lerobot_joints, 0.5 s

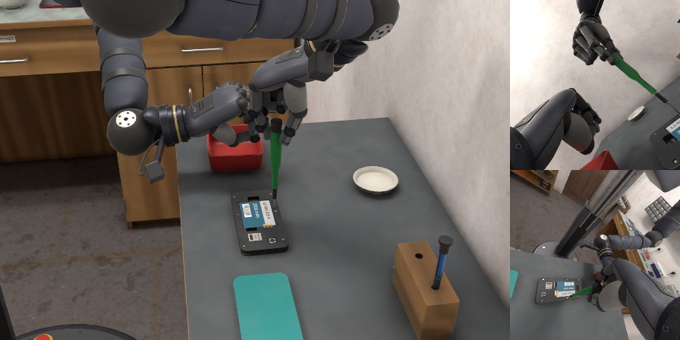R joints 70 20 -93 64 113 -87 -121, 484 -81 1023, 1 9 -100, -94 35 2, 1, tips 17 37 124, 16 62 125, 7 45 63, -10 43 56, -22 42 51. L joints 17 11 -82 74 -78 -88 105, 474 34 961, 83 26 -49, -51 2 -86, 0, tips 21 -44 81, 17 -48 124, 6 -44 74, -10 -40 66, -23 -38 60. Torso joints 920. Base. Camera 509 -868 1489, -6 83 -56, 100 7 -1
{"right_j1.pos": 69.7, "right_j2.pos": 20.3, "right_j3.pos": -92.5, "right_j4.pos": 64.2, "right_j5.pos": 113.1, "right_j6.pos": -87.0, "right_j7.pos": -121.1, "right_grip.pos": 1, "right_thumb_x.pos": 17.3, "right_thumb_y.pos": 37.2, "right_thumb_z.pos": 124.3, "right_index_x.pos": 16.4, "right_index_y.pos": 61.7, "right_index_z.pos": 124.9, "right_middle_x.pos": 6.7, "right_middle_y.pos": 44.7, "right_middle_z.pos": 63.1, "right_ring_x.pos": -9.8, "right_ring_y.pos": 43.1, "right_ring_z.pos": 56.1, "right_little_x.pos": -21.8, "right_little_y.pos": 41.5, "right_little_z.pos": 50.9, "left_j1.pos": 17.5, "left_j2.pos": 10.5, "left_j3.pos": -82.4, "left_j4.pos": 73.6, "left_j5.pos": -78.1, "left_j6.pos": -88.3, "left_j7.pos": 105.0, "left_grip.pos": 0, "left_thumb_x.pos": 21.1, "left_thumb_y.pos": -44.0, "left_thumb_z.pos": 80.6, "left_index_x.pos": 17.2, "left_index_y.pos": -47.9, "left_index_z.pos": 124.4, "left_middle_x.pos": 6.1, "left_middle_y.pos": -43.7, "left_middle_z.pos": 74.1, "left_ring_x.pos": -10.2, "left_ring_y.pos": -40.4, "left_ring_z.pos": 66.4, "left_little_x.pos": -22.6, "left_little_y.pos": -38.3, "left_little_z.pos": 60.1, "t1.pos": 920.3, "forward.pos": 0.0, "left.pos": 0.0, "turn_left.pos": 0.0}

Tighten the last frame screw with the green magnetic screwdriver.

{"right_j1.pos": 73.6, "right_j2.pos": 9.2, "right_j3.pos": -100.5, "right_j4.pos": 56.9, "right_j5.pos": 105.8, "right_j6.pos": -100.8, "right_j7.pos": -151.1, "right_grip.pos": 0, "right_thumb_x.pos": 18.7, "right_thumb_y.pos": 56.0, "right_thumb_z.pos": 117.3, "right_index_x.pos": 18.4, "right_index_y.pos": 43.9, "right_index_z.pos": 118.7, "right_middle_x.pos": 6.7, "right_middle_y.pos": 44.8, "right_middle_z.pos": 63.1, "right_ring_x.pos": -10.0, "right_ring_y.pos": 42.4, "right_ring_z.pos": 55.7, "right_little_x.pos": -21.2, "right_little_y.pos": 40.8, "right_little_z.pos": 51.5, "left_j1.pos": 17.5, "left_j2.pos": 10.4, "left_j3.pos": -82.4, "left_j4.pos": 73.5, "left_j5.pos": -78.1, "left_j6.pos": -88.3, "left_j7.pos": 104.9, "left_grip.pos": 0, "left_thumb_x.pos": 21.1, "left_thumb_y.pos": -43.9, "left_thumb_z.pos": 80.6, "left_index_x.pos": 16.8, "left_index_y.pos": -47.8, "left_index_z.pos": 125.0, "left_middle_x.pos": 5.9, "left_middle_y.pos": -43.9, "left_middle_z.pos": 74.8, "left_ring_x.pos": -9.9, "left_ring_y.pos": -40.3, "left_ring_z.pos": 66.1, "left_little_x.pos": -22.6, "left_little_y.pos": -38.4, "left_little_z.pos": 60.0, "t1.pos": 920.4, "forward.pos": 0.2, "left.pos": -0.1, "turn_left.pos": 0.0}
